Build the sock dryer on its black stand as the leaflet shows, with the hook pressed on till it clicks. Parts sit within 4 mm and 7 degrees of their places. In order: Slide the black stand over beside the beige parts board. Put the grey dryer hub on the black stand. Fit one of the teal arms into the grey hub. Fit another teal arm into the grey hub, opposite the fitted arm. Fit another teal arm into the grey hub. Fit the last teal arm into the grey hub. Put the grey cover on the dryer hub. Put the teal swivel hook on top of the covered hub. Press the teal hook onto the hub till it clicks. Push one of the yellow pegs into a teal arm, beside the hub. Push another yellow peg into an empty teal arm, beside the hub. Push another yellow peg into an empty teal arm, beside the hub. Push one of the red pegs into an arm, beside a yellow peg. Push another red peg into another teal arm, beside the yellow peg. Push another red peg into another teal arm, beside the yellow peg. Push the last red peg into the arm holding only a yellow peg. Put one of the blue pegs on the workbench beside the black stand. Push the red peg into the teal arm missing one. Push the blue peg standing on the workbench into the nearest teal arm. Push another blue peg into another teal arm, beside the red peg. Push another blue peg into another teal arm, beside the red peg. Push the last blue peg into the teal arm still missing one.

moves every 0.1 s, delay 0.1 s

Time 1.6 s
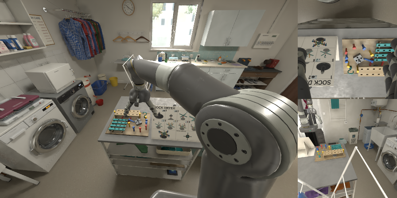C536 R489605362500600500401500514153t500408676i530590678m500590678r470590678e536530275

R500480500e500480500
R500480499e500480500
R500480500e500480500
R500480500e500480500
R500483500e500480500
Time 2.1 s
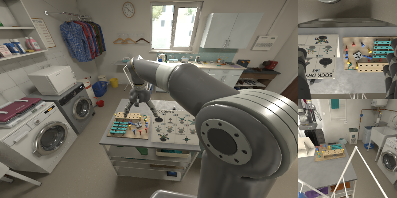C536 R489605362500600500401500514153t500408676i530590678m500590678r470590678e536530275

R500488500e500481500
R500493500e500488500
hold
hold
hold
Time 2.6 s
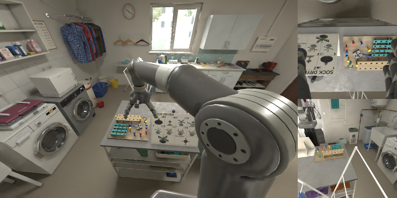C536 R489607362500600500401500514153t500408676i530590678m500590678r470590678e536530275

B502500505
B505500513
B508500523
B510500533
R499500499 B513501541
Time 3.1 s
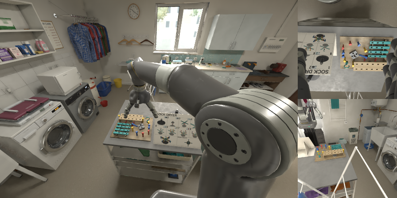C536 R489607362500600500401500514153t500408676i530590678m500590678r470590678e536530275

B516501549
B519501556
R500500501 B521501562
B523501567
B524502572
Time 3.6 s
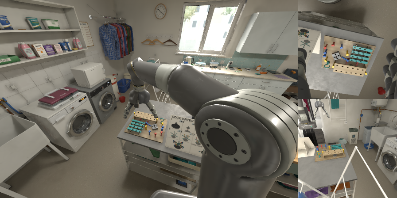C536 R489607362500600500401500514153t500408676i530590678m500590678r470590678e536530275

R499500500 B525502576
B526502577
B527502577
B527502578
B526502577
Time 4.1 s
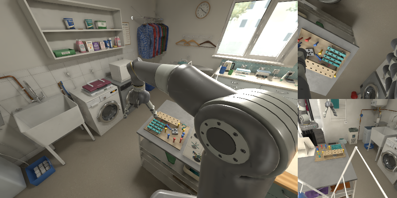C536 R488607362500600500401500514153t500408676i530590678m500590678r470590678e536530274

B525502574
B524502570
B522502566
B520501560
B518501553
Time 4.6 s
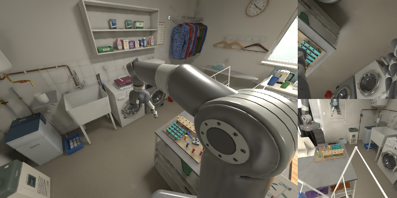C536 R488607362500600500401500514153t500408676i530590678m500590678r470590678e536530275

R501499500 B516501547
B513501539
R501500500 B510501530
B507501520
B503501511
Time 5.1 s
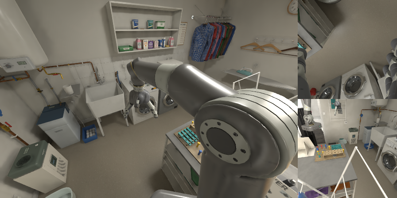C536 R489607362500600500401500514153t500408676i530590678m500590678r470590678e536530275

R502499500
hold
hold
hold
B500500500
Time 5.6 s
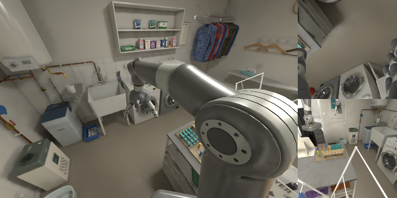C536 R489607362500600500401500514153t500408676i530590678m500590678r470590678e536530275

Rr500505498
Rr500516492
Rr500522488
Rr500522486
Rr500516489
Rr500512491
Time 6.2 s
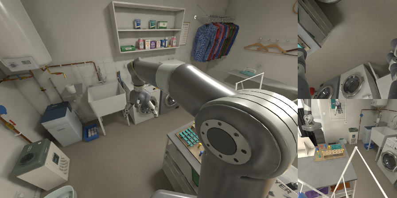C536 R489607362500600500401500514153t500407676i530590678m500590678r470616664e536530275

Rr500508494
Rr500505496
R502500499500501500500t500503500i500497500m500497500
R512502497500506500500t500512500i500489500m500489500
R525504493499513500500i500489500m500489500
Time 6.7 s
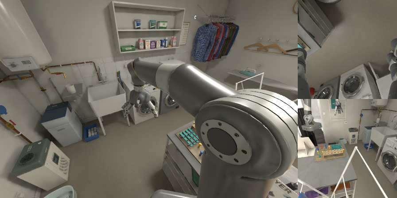C536 R491607361500600500402500518150t500412677i530585679m500585679r470624657e537530274

R541505488499521501500t500510499i500490499m500489499
R553507486499527501500t500508499i500490499m500490499
R558508484499530501500t500507500i500489500m500489500
R559509484499530501500t500506500i500488500m500488500
R559509483498531501500t500507500i500488500m500488500
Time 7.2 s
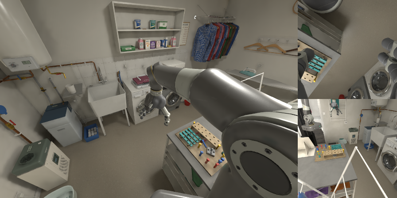C536 R516611355498600499419499559121t500425676i530569678m500569678r470624657e542527259

R559509483498531501500t500508500i500488500m500488500
R559509484499530501500t500508499i500488500m500488500
R559509484499530501500t500509499i500488500m500488500
R559509484499530500500t500509500i500488500m500488500
R559509484499530500500t500510500i500488500m500488500
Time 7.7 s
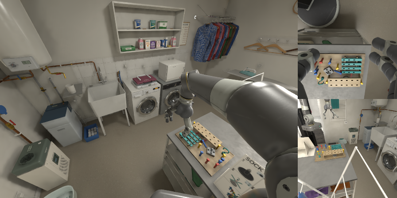C536 R549616345494600500467498594091t500436676i530550678m500550678r470624657e544527249

R559510483500531501500t500511500i500488500m500488500
R559509484500531501500t500511500i500488500m500488500
R559509483500530500500t500510500i500495500m500495500
R559509484500530500500t500512500i500495500m500495500
R559509484501530500500t500512500i500496500m500497500
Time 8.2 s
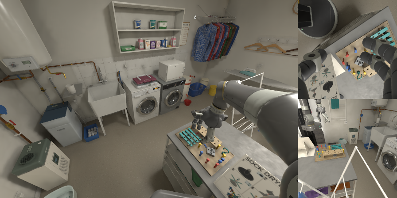C536 R582622336492600504526498596062t500450676i530536678m500535678r470624657e545527249

R559509484501530500500t500512500m500497500
R559509483501531500500t500502500m500498500
R559510484501531500500t500511498i500490498m500490498r500496503
R558510484501530500500t500505500i500500501m500499500r500501500
R559509484501530500500t500512497i500493498m500493498r500498502
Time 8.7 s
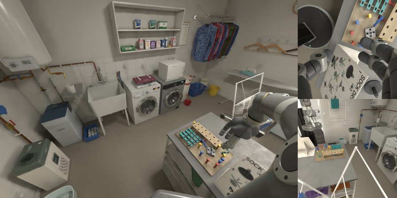C536 R615627327494599510577498564042t500463675i530528677m500528677r470622659e551527258

R559509484502530499500t500501501i500505501m500505501r500503498
R559509484502530499500t500499501i500504500m500504501
R558509484502530499500i500505501
R559509485501531498500
R559509485501531498500
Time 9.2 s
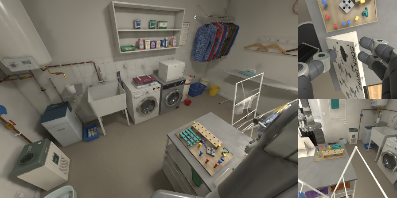C536 R648632318500599514599498510042t500466676i530532678m500531678r470625657e564531272

R558509485502531498500
R558510485502531498500
R558510485501530498500
R559509485501530497500
R559509486501530497500
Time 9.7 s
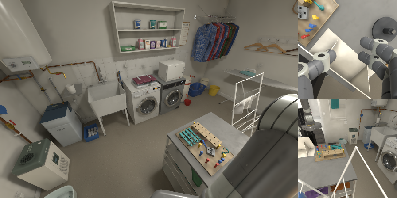C536 R681637308510599512588497452042t500466676i530532678m500532678r470625657e582541286

R558510486501530497500
R558513486501531497500
R556519487501531497500
R552525488501529497500
R542531491500521497500
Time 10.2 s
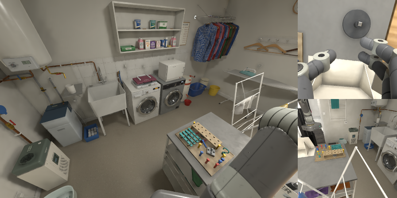C536 R713645299518598505545496411042t500466676i530532678m500532678r470625657e605562296

R532535494500512498500
R522538497500506498500
R515541499
R509542501
R505543502
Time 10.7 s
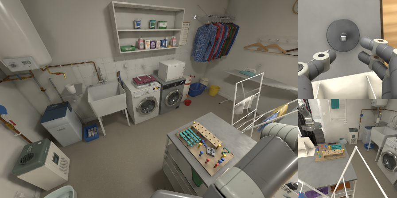C536 R728668295520598501528495404042t500466676i530532678m500532678r470625657e617578297

R502543502
R499541503
R499531503
R499519502
R499509501
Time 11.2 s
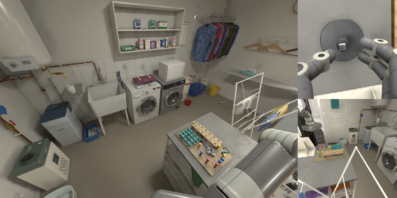C536 R728686295521598501528495404042t500466676i530532678m500532678r470625657e621585298

hold
hold
hold
hold
R499508504
R499517507
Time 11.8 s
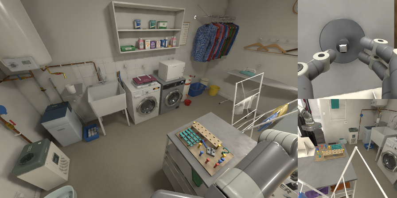C536 R728688296521598501528495404042t500466676i530532678m500532678r470625657e621586298

R499521506
R500520503
R499520500
R500520500
R500521500
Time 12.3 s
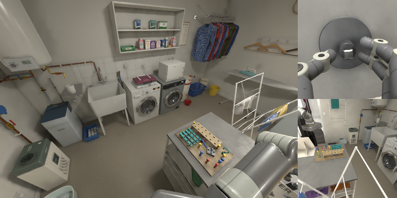C536 R728699298521598501529495404042t500466676i530532678m500532678r470625657e623592300

R500520500
R500516500
R500512499
R500506500
R499502500
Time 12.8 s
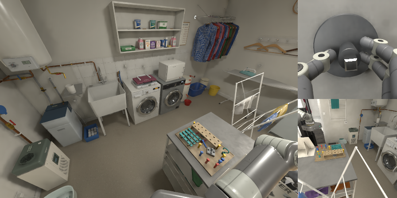C536 R728708298521598501529495404042t500466676i530532678m500532678r470625657e625597300

hold
hold
Rt500504500i500496500m500496500
Rt500505500i500495500m500495500
Rt500505500i500495500m500495500
Rt500505500i500495500m500495500
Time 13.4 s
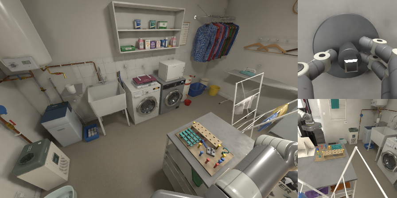C536 R728709298521598501529495404035t500469676i530528678m500528678r470625657e625597300

Rt500505500i500495500m500495500
Rt500505500i500495500m500495500
Rt500505500i500495500m500500499
Rt500500499i500495500m500501500
Rt500499500i500495500
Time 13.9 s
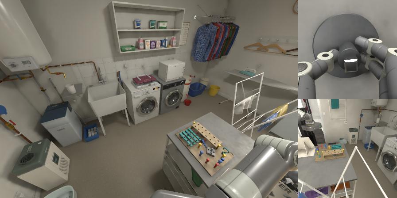C536 R728708298521598501529495404028t500474676i530521678m500526678r470625657e625597300

Ri500495500
Ri500495500
Ri500498500
Rt500512496i500493497m500491497r500498502
Rt500520493i500487494m500485495r500493506
Rt500517494i500489495m500487496r500492507
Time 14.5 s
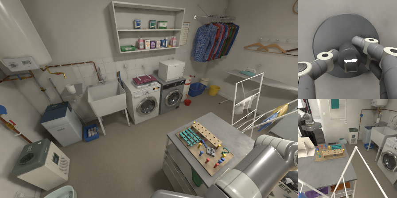C536 R728709298521598501529495404026t500475676i530515678m500524678r470624658e625597300

Rt500518493i500488495m500485495r500492507
Rt500521491i500485494m500482494r500492506
R500498500t500524490i500483493m500480493r500492506
R499497501t500526488i500481492m500477492r500493505
R496497507501497500500t500529486i500480490m500475490r500494504
